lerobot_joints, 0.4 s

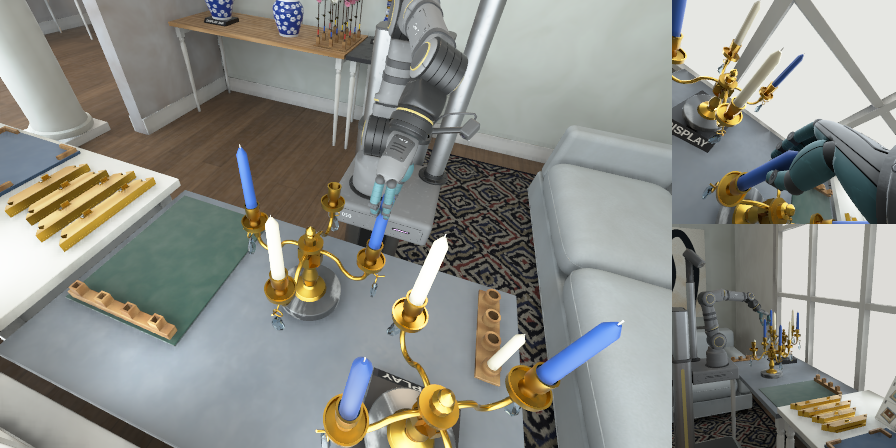R joints -6 -18 12 115 -22 52 42, 418 80 325, 3 -1 -100, 97 -26 4, 14, tips 12 24 104, 21 50 106, 6 52 105. Torso joints 494. Base. Camera 812 114 656, -69 -20 -70, -34 94 7
{"j1.pos": -6.0, "j2.pos": -18.3, "j3.pos": 12.3, "j4.pos": 114.8, "j5.pos": -21.6, "j6.pos": 51.7, "j7.pos": 42.4, "grip.pos": 17, "thumb_x.pos": 12.2, "thumb_y.pos": 24.1, "thumb_z.pos": 104.4, "index_x.pos": 21.1, "index_y.pos": 49.9, "index_z.pos": 106.2, "middle_x.pos": 5.6, "middle_y.pos": 51.5, "middle_z.pos": 104.8, "t1.pos": 494.3, "forward.pos": 0.0, "left.pos": 0.0, "turn_left.pos": 0.0}

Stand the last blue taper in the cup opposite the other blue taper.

{"j1.pos": -6.6, "j2.pos": -17.7, "j3.pos": 11.3, "j4.pos": 105.9, "j5.pos": -19.5, "j6.pos": 59.1, "j7.pos": 37.8, "grip.pos": 35, "thumb_x.pos": 12.6, "thumb_y.pos": 16.8, "thumb_z.pos": 104.5, "index_x.pos": 20.5, "index_y.pos": 60.0, "index_z.pos": 105.8, "middle_x.pos": 5.6, "middle_y.pos": 59.1, "middle_z.pos": 104.9, "t1.pos": 494.3, "forward.pos": 0.0, "left.pos": -0.1, "turn_left.pos": 0.0}
